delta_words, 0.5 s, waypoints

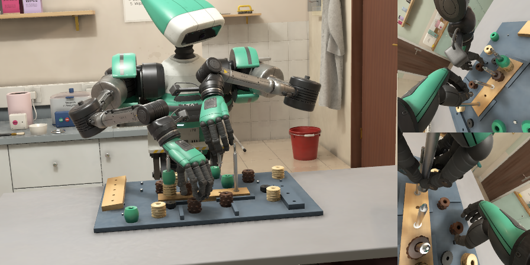R -31 424 1340, 0 100 1, 82 1 -58, 47, tips 15 16 125, 22 77 126, 4 77 126, -12 78 122, -27 80 109. L 30 345 1445, 22 98 -2, 17 -1 99, 0, tips 16 -40 125, 21 -52 124, 4 -57 126, -13 -50 121, -27 -52 109. Base. Camera 490, -1 20 98, 100 5 0

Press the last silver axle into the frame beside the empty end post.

R right 0 close 1t500500500m500499500l500500500 L left 1 down 60 tipaway 0t498494498i500499500m500505498r500500500l500500500
